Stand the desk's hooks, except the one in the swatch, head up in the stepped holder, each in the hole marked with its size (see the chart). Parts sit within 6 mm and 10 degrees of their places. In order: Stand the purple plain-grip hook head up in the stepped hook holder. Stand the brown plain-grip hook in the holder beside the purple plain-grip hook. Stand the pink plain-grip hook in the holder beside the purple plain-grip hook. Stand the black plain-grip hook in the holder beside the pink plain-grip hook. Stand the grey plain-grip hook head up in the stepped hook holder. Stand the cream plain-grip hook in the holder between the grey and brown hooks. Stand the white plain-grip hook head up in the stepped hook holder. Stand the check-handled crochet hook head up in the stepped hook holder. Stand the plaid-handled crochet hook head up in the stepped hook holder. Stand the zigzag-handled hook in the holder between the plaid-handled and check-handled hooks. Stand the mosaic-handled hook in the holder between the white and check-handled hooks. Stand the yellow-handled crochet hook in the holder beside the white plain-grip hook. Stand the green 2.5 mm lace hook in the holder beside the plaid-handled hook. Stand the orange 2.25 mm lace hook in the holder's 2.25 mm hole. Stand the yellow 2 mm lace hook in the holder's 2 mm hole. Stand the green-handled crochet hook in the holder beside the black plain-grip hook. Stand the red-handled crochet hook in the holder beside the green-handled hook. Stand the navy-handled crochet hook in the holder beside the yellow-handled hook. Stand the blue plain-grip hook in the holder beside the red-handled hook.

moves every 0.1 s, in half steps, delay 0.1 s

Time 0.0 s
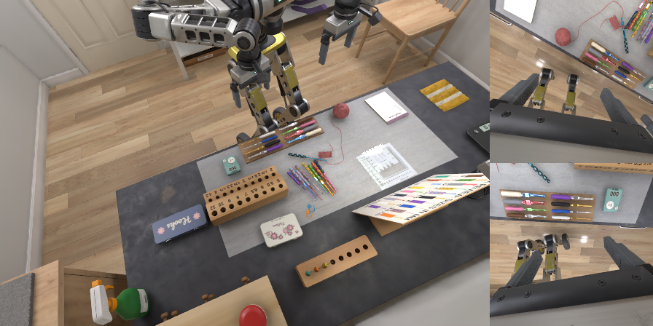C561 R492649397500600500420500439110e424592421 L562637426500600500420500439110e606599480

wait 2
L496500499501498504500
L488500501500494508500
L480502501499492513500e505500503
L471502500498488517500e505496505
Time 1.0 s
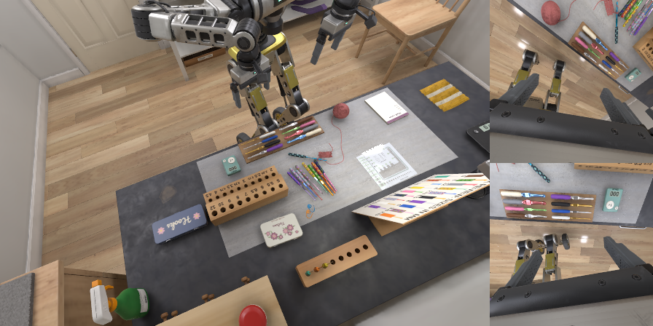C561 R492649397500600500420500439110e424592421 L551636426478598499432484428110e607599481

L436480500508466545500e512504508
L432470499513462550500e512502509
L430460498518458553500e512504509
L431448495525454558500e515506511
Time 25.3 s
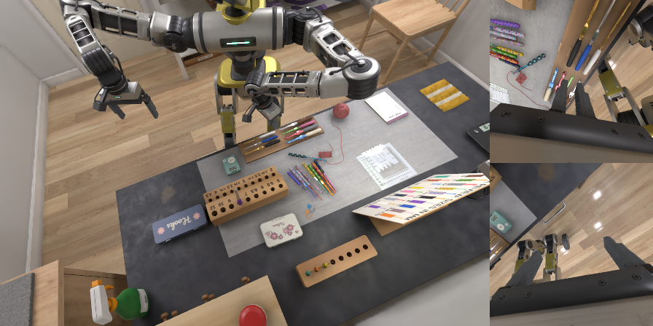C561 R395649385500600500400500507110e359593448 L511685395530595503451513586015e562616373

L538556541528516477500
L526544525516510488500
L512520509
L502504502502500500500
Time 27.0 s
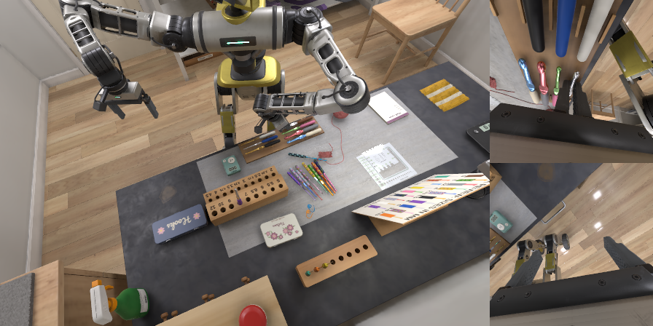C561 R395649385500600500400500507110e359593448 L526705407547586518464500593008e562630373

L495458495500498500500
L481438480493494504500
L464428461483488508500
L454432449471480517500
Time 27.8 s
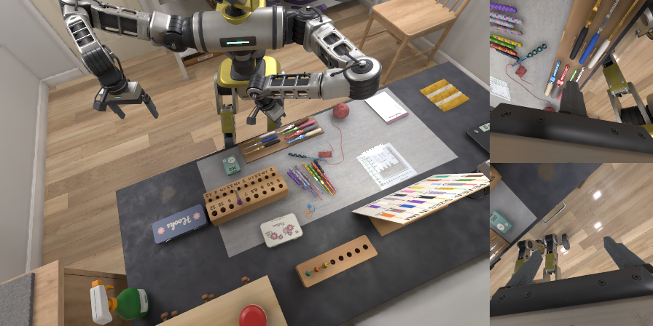C561 R395649385500600500400500507110e359593448 L515685395533594504448515584000e564615374

hold
L500502500500500498513
L501506504500502492500
L503514512500506484500
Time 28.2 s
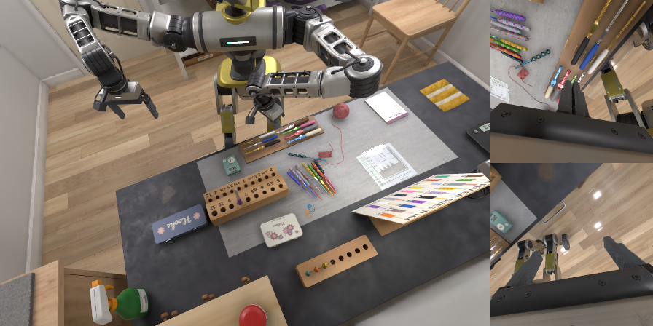C561 R395649385500600500400500507110e359593448 L512684392529596500444517581002e564614374

L509530529502512471500
L514544542502514463500
L515546538501510469500
L514538524499506480500
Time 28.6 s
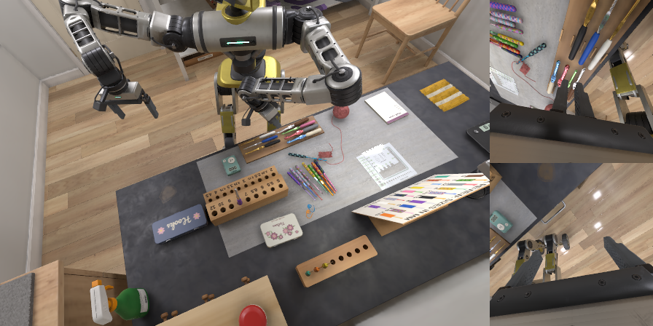C561 R395649385500600500400500507110e359593448 L514688396544590498453525584013e550618370

L510522510500504490500
hold
hold
hold
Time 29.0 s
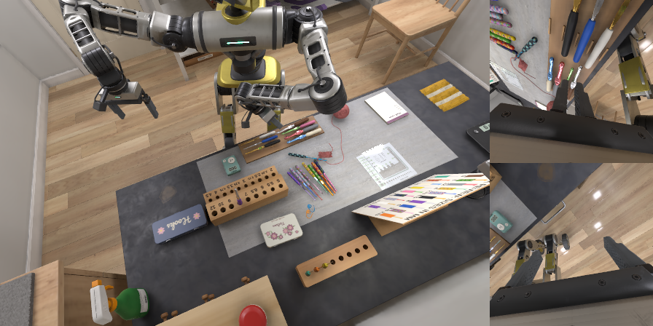C561 R395649385500600500400500507110e359593448 L516695401556583496460531586013e544623369

L507512505
L514526507
L519532510
L519530510502498502500
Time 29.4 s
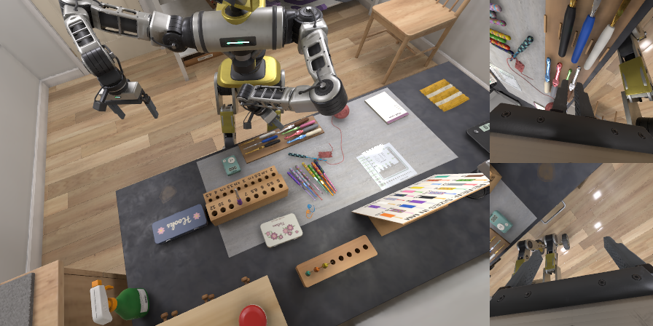C561 R395649385500600500400500507110e359593448 L518698401556583496460531586013e544625369

L519528510
L518526508500500500500
L510518510500506500500
L500506510500510502500
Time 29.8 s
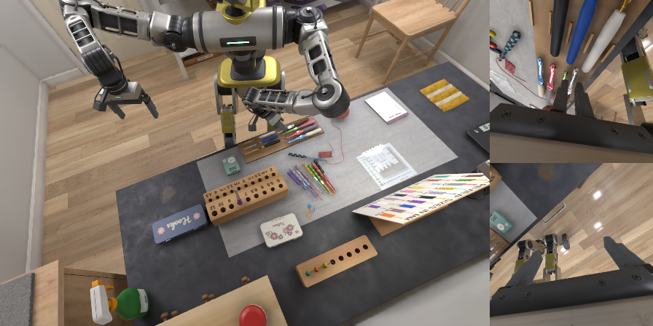C561 R395649385500600500400500507110e359593448 L522704404555583497460530587013e547628370

L495502507507510503500
L497502505515508505500
L498502500523504509500
L500502498527500512500
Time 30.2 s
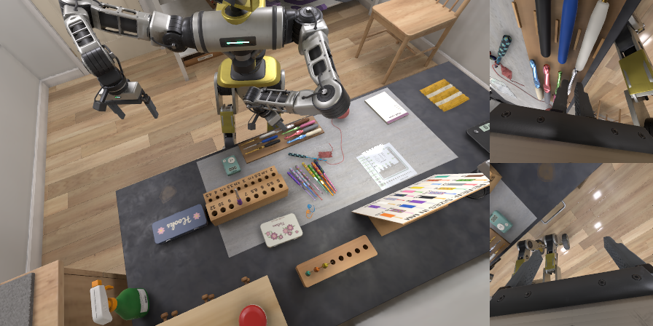C561 R395649385500600500400500507110e359593448 L521705405553585498465524590013e547629370

L502504498529500512500
L502504498527500510500
L500502500518500506500
L498500500507500503487
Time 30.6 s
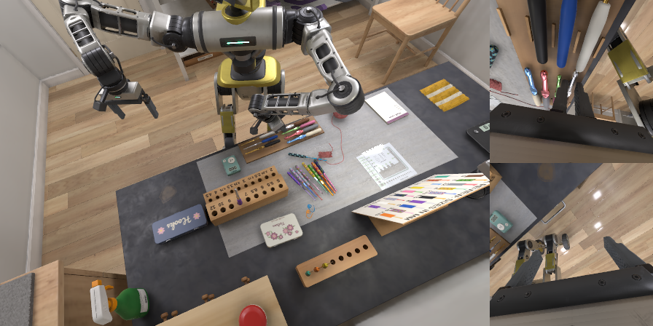C561 R395649385500600500400500507110e359593448 L522706405546587517464501593013e558629372

hold
hold
hold
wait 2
L502496500
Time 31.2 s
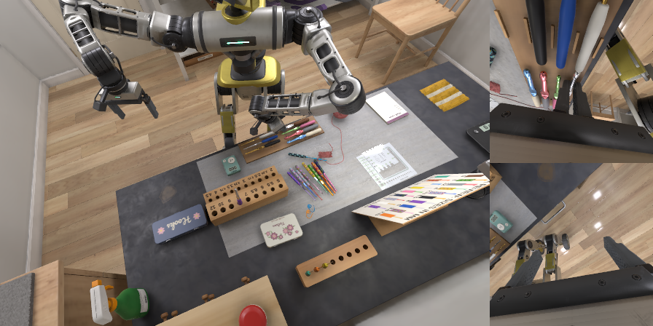C561 R395649385500600500400500507110e359593448 L521705405545587518464499593008e559629372

L500480500
L497460497498498502500
L484440483487490507500e512450499
L470428466474482514500
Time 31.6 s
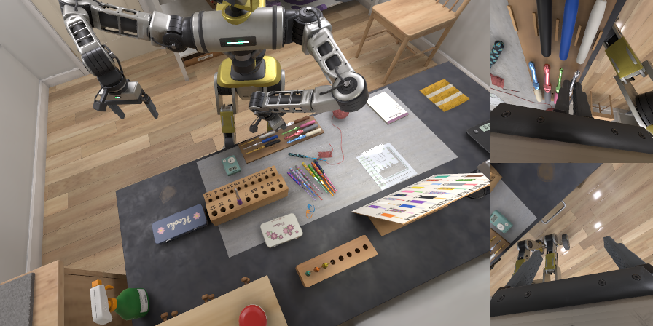C561 R395649385500600500400500507110e359593448 L521700404544588517463500593008e560626372

L454428449464474523500
L445432437457468528500
L435436422453466529500
L426436410453468529500
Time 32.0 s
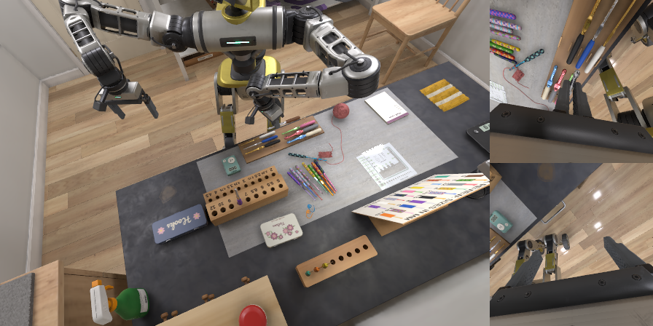C561 R395649385500600500400500507110e359593448 L511685392526597498443517581008e563614373

L421440403453468527500
L422444399455468527500e467464497
L423448396455470529500e463470498
L422450393455470529500e456480496
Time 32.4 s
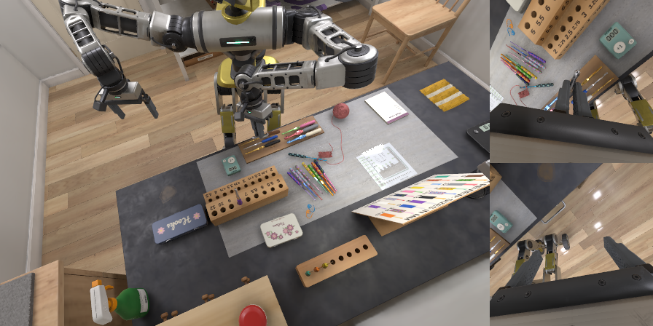C561 R395649385500600500400500507110e359593448 L496673375512596473425526560008e558605373

L424456390455470529500e452486495
L427460387455468527500
L435466384453468529500
L440472382451468530500
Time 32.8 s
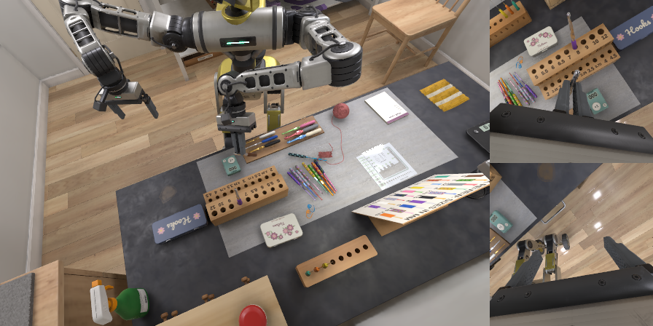C561 R395649385500600500400500507110e359593448 L478663348503581442407523528008e548602372

L453484385451468530500
L465492393453468527500e447528494
L482502404458472524500e458528495
L496510421468478520500e472530496
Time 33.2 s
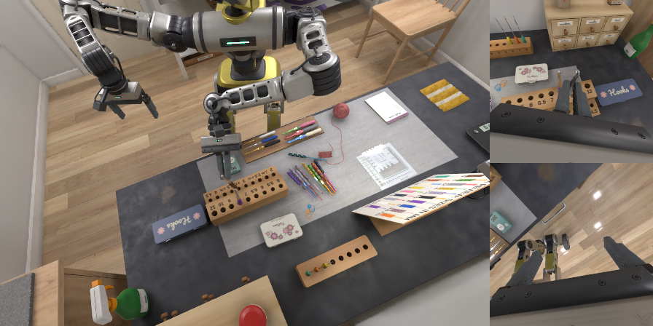C561 R395649385500600500400500507110e359593448 L469659327504561421400509503008e537606371

L503510452482488510500
hold
hold
L502504502500500500500
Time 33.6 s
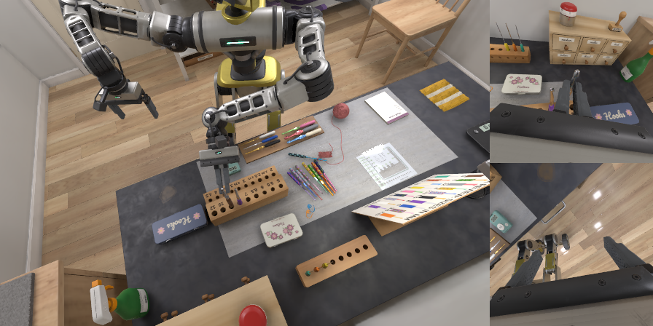C561 R395649385500600500400500507110e359593448 L469660316507549413400500492008e533610370

hold
hold
L500514500
L500526500
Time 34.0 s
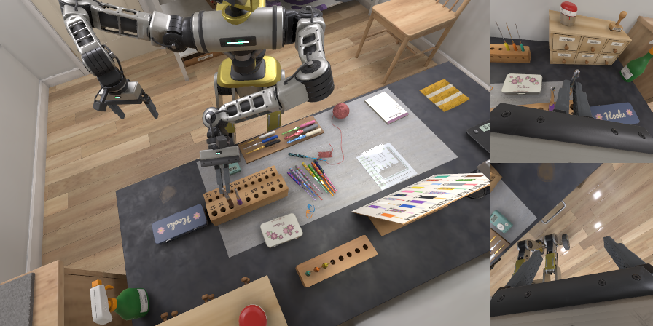C561 R395649385500600500400500507110e359593448 L469660316507549413400500492008e533611370

L498534500
L498534500
L500536500
L500532500
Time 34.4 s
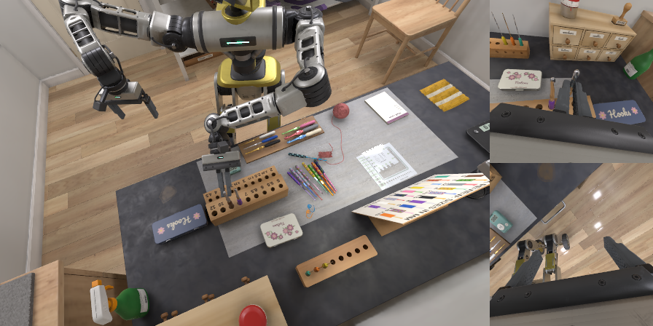C561 R395649385500600500400500507110e359593448 L469668316507549413400500491008e532615370

L500520500
Le496494501
L500504502502500500500
hold
